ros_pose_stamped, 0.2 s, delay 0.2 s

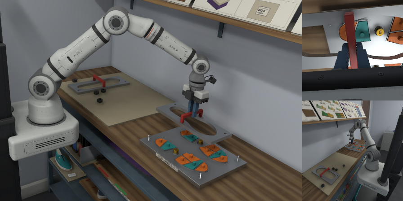R 552 -386 130, 0 1 -100, 0 -100 -1, 14. Base. Camera -442 -1271 763, 59 69 -41, 78 -62 9
pose: {position: {x: 0.5520, y: -0.3865, z: 0.1304}, orientation: {x: -1.000, y: -0.001, z: 0.000, w: 0.006}}
gripper: {position: 0.0138}
base: {forward: 0.0000, left: 0.0000, turn_left: 0.000}

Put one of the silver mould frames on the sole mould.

pose: {position: {x: 0.5425, y: -0.4710, z: 0.1159}, orientation: {x: -1.000, y: 0.004, z: 0.000, w: 0.002}}
gripper: {position: 0.0001}
